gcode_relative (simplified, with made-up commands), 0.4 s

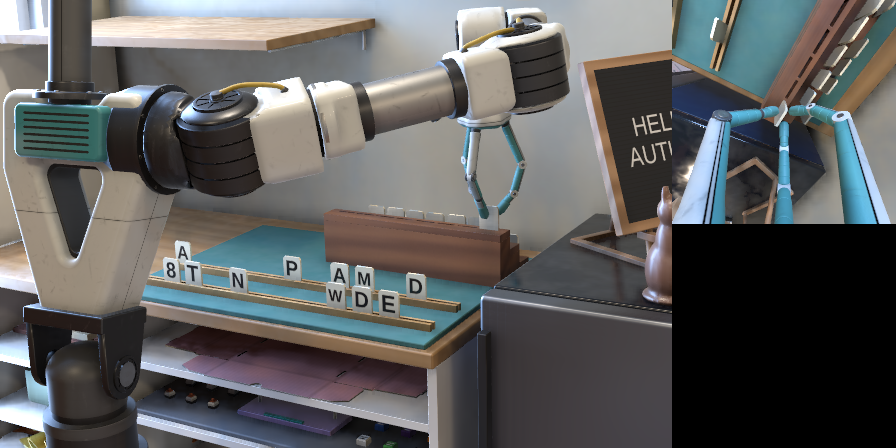R 659 -317 136, 8 -1 -100, 99 -8 8, 18, tips 0 -16 199, 13 7 199, -13 8 199. Base. Camera -1032 -938 615, 85 46 -27, 46 -89 -5

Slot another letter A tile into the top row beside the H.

G91 G1 X-6.1 Y26.8 Z21.4 A1.8 B-2.7 C-8.8 S21.3
